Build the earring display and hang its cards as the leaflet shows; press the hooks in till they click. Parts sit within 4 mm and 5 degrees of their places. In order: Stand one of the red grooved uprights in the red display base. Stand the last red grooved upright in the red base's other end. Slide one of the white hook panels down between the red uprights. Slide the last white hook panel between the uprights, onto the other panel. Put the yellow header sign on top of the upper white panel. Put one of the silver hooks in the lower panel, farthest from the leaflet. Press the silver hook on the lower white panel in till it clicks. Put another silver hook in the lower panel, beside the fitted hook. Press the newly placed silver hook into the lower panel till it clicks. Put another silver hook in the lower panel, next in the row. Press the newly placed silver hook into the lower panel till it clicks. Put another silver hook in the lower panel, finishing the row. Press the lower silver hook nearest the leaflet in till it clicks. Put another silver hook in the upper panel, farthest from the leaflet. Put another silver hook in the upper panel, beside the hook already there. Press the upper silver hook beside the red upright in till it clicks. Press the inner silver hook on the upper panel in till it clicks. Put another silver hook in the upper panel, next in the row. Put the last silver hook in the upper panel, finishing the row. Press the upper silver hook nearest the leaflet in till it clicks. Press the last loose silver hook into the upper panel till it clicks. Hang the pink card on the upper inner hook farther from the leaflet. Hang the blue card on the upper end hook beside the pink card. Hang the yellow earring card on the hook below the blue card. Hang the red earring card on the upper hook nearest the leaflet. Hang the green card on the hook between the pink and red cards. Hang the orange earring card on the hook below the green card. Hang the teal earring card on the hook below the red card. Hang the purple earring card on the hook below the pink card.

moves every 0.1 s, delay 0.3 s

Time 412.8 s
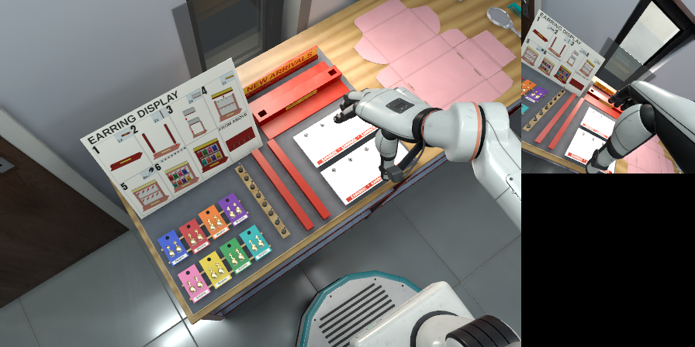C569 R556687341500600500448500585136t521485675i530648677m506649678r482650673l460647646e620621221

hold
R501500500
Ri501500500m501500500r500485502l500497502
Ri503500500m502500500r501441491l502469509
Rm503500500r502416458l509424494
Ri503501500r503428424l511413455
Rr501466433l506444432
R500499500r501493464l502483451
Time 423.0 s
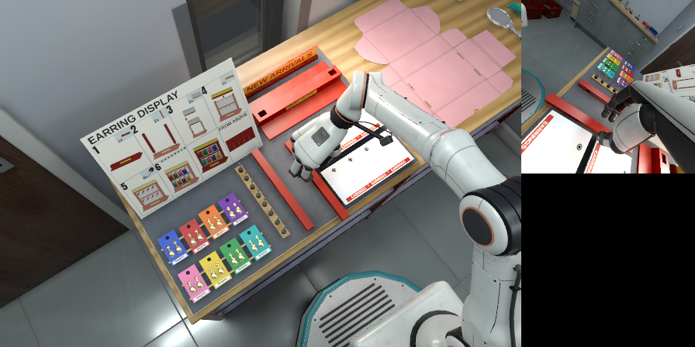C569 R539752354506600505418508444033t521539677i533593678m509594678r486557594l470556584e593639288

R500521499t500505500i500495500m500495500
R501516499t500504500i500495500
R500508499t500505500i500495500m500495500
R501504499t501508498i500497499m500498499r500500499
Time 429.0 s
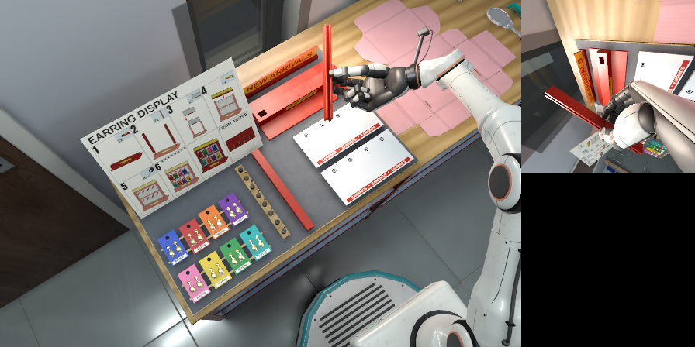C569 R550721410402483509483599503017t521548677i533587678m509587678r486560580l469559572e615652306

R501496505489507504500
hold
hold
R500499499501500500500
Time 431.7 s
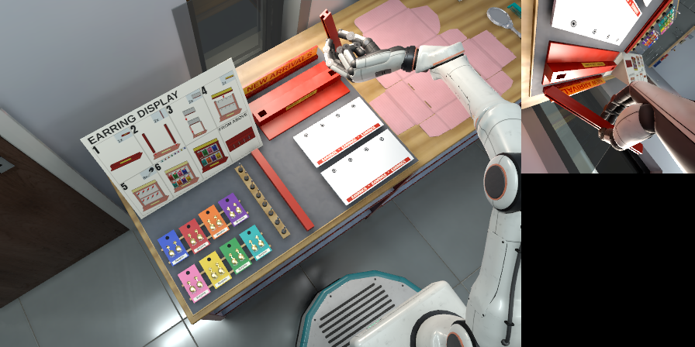C569 R553715436441506580426535443017t521548677i533587678m509587678r486560580l469559572e614654307

R501498508488506507500
R501498508489505506500
R501498506491505506500
R500498504494504504500
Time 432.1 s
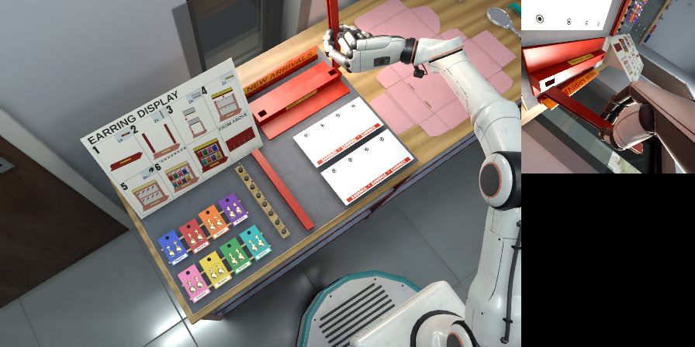C569 R554714441448518583417513445017t521548677i533587678m509587678r486560580l469559572e613657309

R500499502497502502500
hold
R501499499500500501500
hold
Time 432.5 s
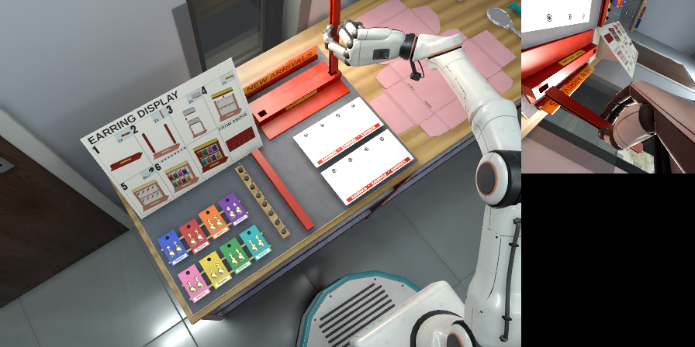C569 R554714443451524584414502449017t521548677i533587678m509587678r486560580l469559572e613658310

hold
hold
hold
hold
hold
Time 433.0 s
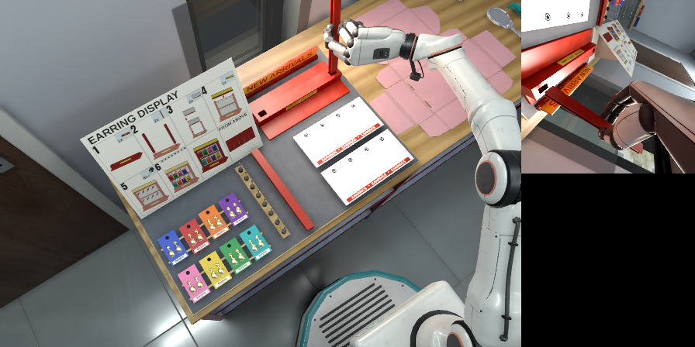C569 R554715444451524584414501449017t521548677i533587678m509587678r486560580l469559572e613659311

R500501498
R501504497500500499500
R501505497
R501503498
R500503499
R500503499
R499501500
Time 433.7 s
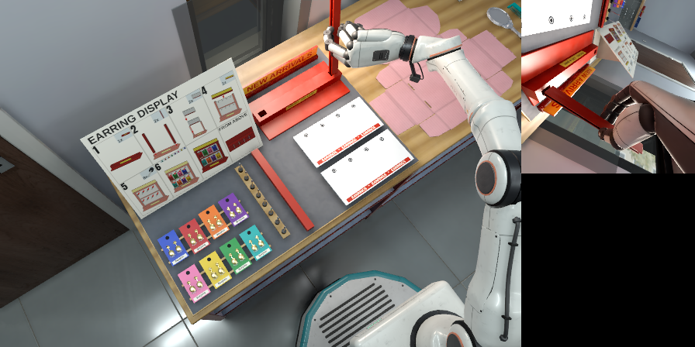C569 R555717443451525584414502449017t521548677i533587678m509587678r486560580l469559572e613659311

R499499500
R498499501
R499499500501500500500
R503500494504500503500
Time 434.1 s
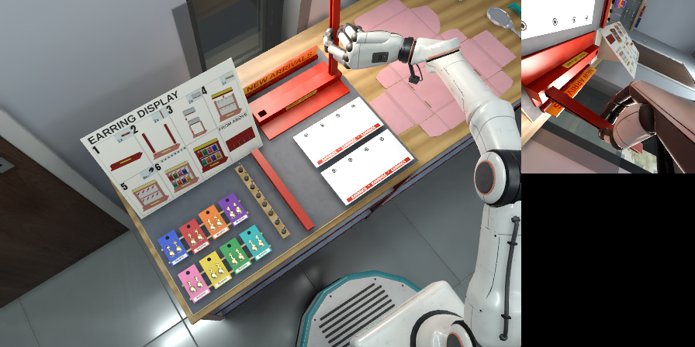C569 R554718443451525584414502449017t521548677i533587678m509587678r486560580l469559572e613660311

R507501488508500506500
R510503485510500506500
R509503485509500506500
R508505487508500506500
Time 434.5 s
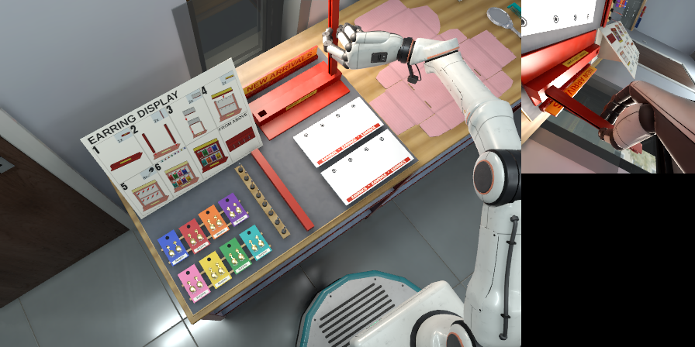C569 R555719442450520584414502449017t521548677i533587678m509587678r486560580l469559572e614659311

R506507490506500504500
R504510493504499502500
R502510495503499502500
R501510497
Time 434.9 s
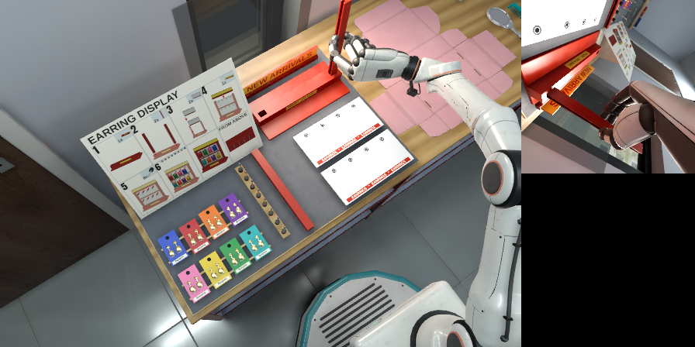C569 R559720437450504586414501449017t521548677i533586678m509587678r486560580l469559572e616658310

R500508498t506539484i497479492r499501499
R500504499
hold
hold
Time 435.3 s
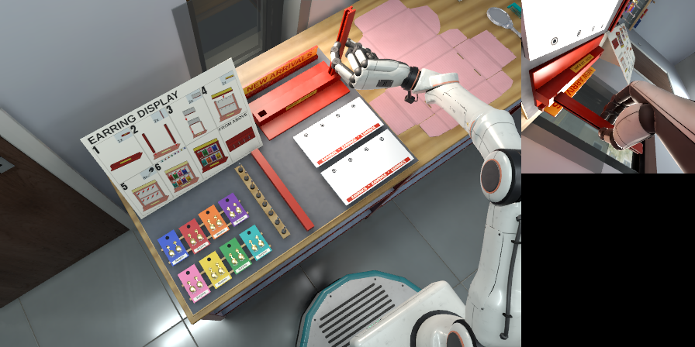C569 R560724436449500586414500449017t521548677i533587678m509587678r486560580l469559572e617661312

hold
R501499497t502520494i498489497m499491497
R502499495t499500500i500499500m500499500
R506498490t500499500i500501500m500501500
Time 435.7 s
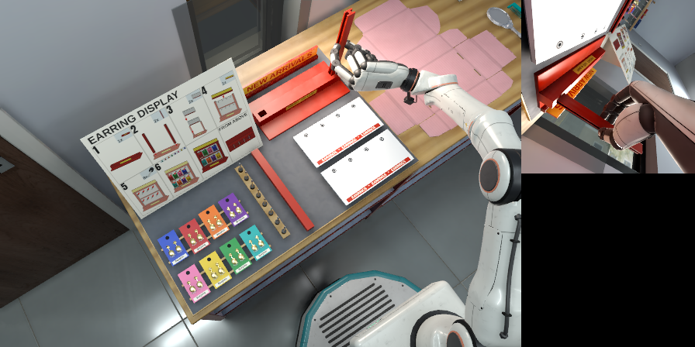C569 R560725436449500586414500449017t522548677i534586678m509587678r485561579l469559572e617662312

R509498484500499499500t500499500i500502500m500502500
R513499478500496497500t500499500i500503500m500503500
R513500475500492495500t500492500i500507500m500507500r500499502l500499502
R510501473501487492500t500488500i500511500m500512500r500497509l501497508
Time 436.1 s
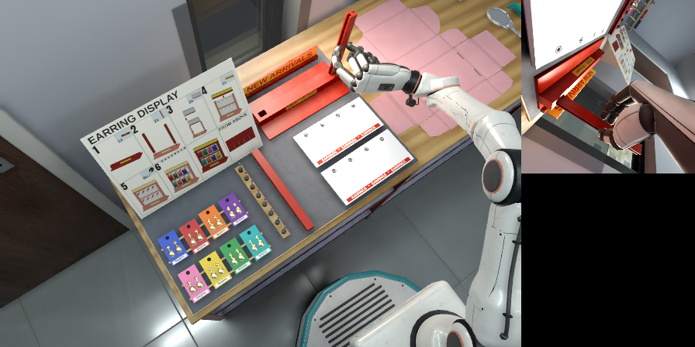C569 R562725432448501586414501448019t522546677i534587678m509587678r485561579l469559572e618659310

R505501474501483489500t500488500i499510500r500498507l501498505
R500501476501480487500m500506500l501498508
R496502477502479486500r501498505l501499506
R493503477503479485500
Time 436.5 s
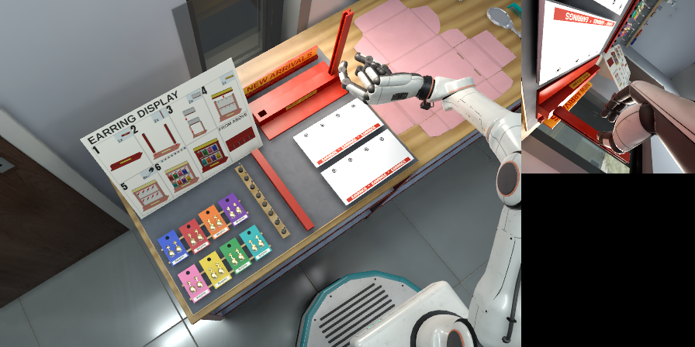C569 R566726420435506576425511435041t521536677i534598678m509599678r486558586l469557578e622656308

R491503477503479486500r500498504
R489503477503479486500r500500503
R488504478503479486500
R487503478504479486500r500501502
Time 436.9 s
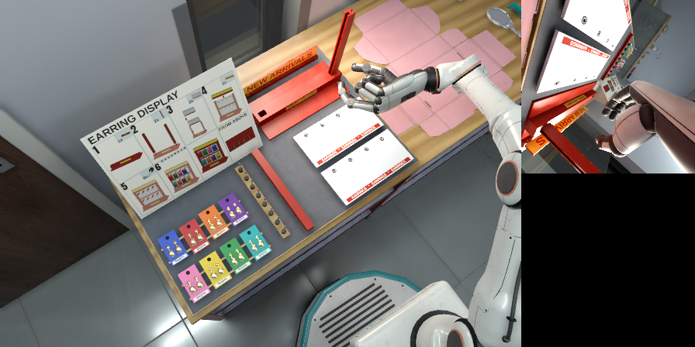C569 R563728409418519554452528417046t521532677i533600678m509600678r486556591l470555584e620657309

R487503479504479486500
R486503479505479487500
R485503479505479487500
R484503478506479487500
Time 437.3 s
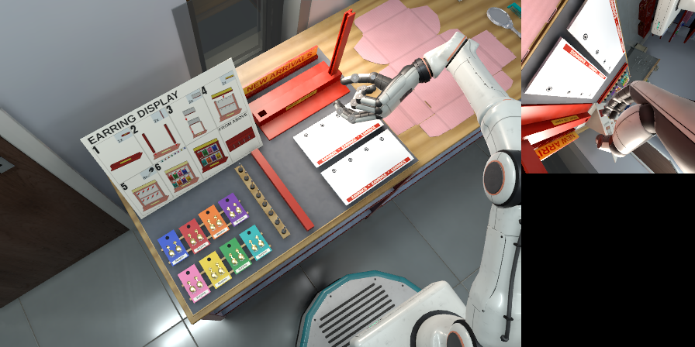C569 R557730398411534529486540409046t521532677i533600678m509600678r486557593l470556584e615658310

R484503478506479487500
R483504478506479487500
R482504478507479487500
R482504478508479487500
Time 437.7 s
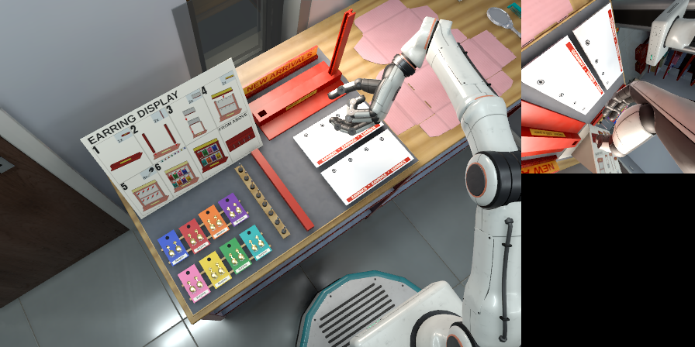C569 R551733388413549505522547415047t521532677i533600678m509600678r486557594l470556584e606658310

R483504478508479487500
R482504478508479488500
R482504477508479488500
R482504477509480488500
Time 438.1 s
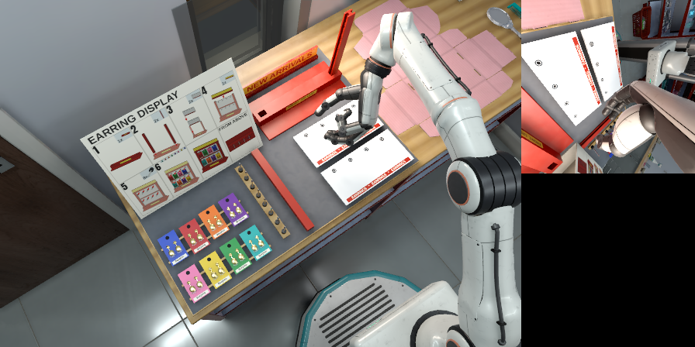C569 R545736378425565487555549432047t521532677i533600678m509600678r486557594l470556584e596656306

R482504477509480489500
R482504477509480489500
R482505476510480489500
R482505476510480489500
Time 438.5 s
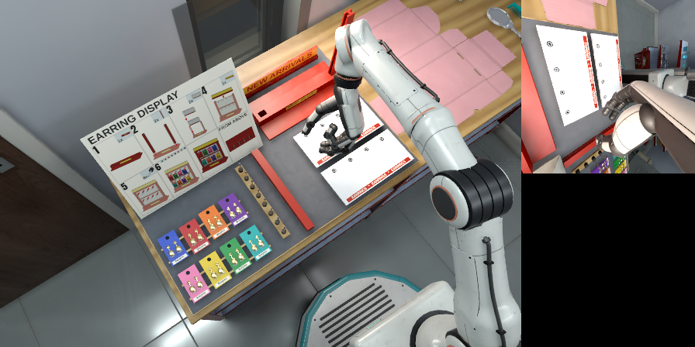C569 R538738368443579476580545460047t521532677i533600678m509600678r486557594l470556584e586650299

R482505476510480490500
R482506476511480490500
R483506476511480490500
R482507476511480491500
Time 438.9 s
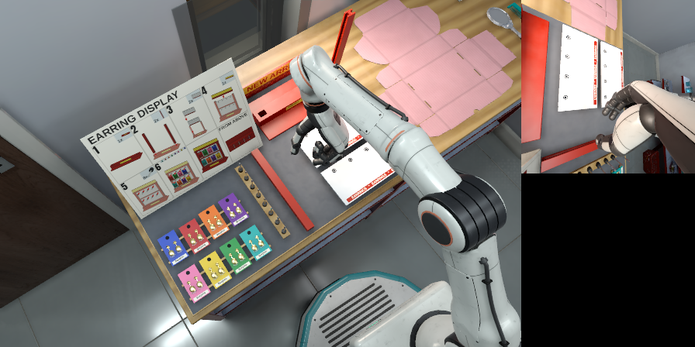C569 R531742358464590475593535493047t521532677i533600678m509600678r486557594l470556584e578645288

R483508476511481492500
R485508477511482492500
R487508479510484493500
R489509482509486494500
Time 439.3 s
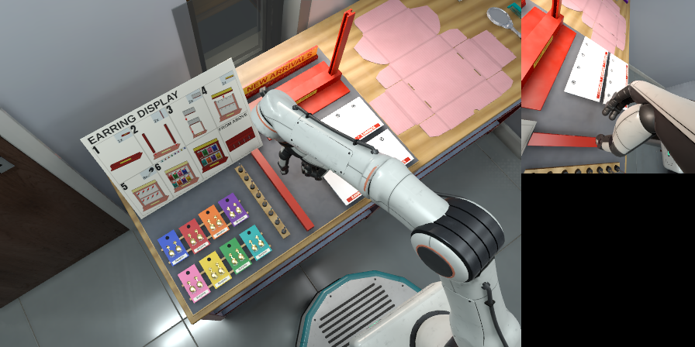C569 R524746348484597483594520527047t521532677i533600678m509600678r486557594l470556584e573640276

R492508486508488495500
R494508490506490497500
R496507492505492498500
R498504495503495498500
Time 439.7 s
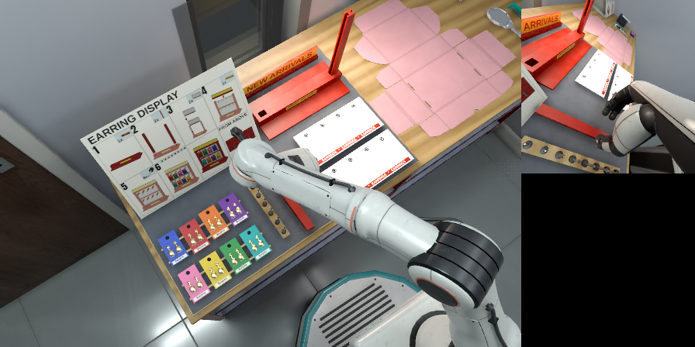C569 R519750341496600495587506549047t521532677i533600678m509600678r486557594l470556584e570637268

R500502497502498499500
hold
hold
hold
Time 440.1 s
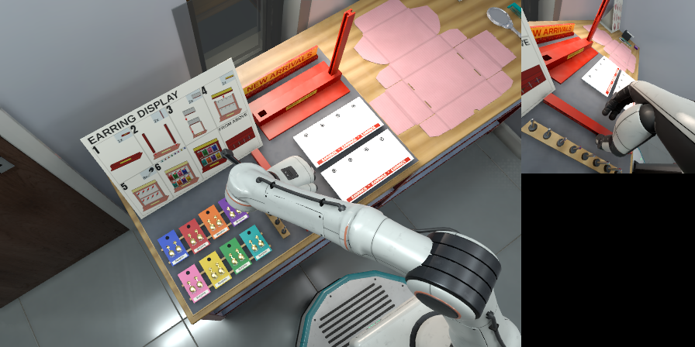C569 R518752339500600500582500557047t521532677i533600678m509600678r486557594l470556584e569637266

hold
hold
R502499500
R503499500
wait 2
